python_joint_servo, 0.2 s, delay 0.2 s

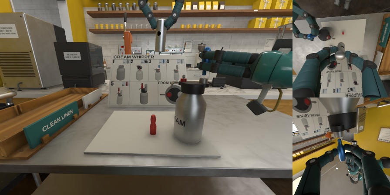R joints 43 37 -31 110 87 -17 -121, 518 29 226, 45 89 12, -89 45 6, 13, tips 0 -15 145, 12 14 146, -12 17 146. L joints 129 55 -94 78 -60 95 154, 513 149 321, 1 0 -100, -28 96 0, 16, tips 0 16 145, 12 -16 147, -12 -18 146. Torso joints 469. Base. Head 25 17. Camera 192 40 224, 87 40 -29, 42 -91 0
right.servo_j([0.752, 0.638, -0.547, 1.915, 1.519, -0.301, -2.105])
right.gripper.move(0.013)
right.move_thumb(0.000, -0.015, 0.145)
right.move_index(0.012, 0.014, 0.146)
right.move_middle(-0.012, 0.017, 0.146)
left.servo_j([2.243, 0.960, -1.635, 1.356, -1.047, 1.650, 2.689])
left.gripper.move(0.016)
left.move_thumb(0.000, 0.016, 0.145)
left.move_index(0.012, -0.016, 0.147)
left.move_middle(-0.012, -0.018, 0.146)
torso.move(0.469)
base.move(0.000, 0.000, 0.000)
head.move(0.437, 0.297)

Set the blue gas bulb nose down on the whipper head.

right.servo_j([0.729, 0.618, -0.541, 1.900, 1.588, -0.297, -2.183])
right.gripper.move(0.001)
right.move_thumb(0.000, -0.009, 0.143)
right.move_index(0.012, 0.006, 0.144)
right.move_middle(-0.012, 0.013, 0.145)
left.gripper.move(0.002)
left.move_thumb(0.000, 0.008, 0.142)
left.move_index(0.012, -0.009, 0.145)
left.move_middle(-0.012, -0.010, 0.144)
head.move(0.435, 0.297)
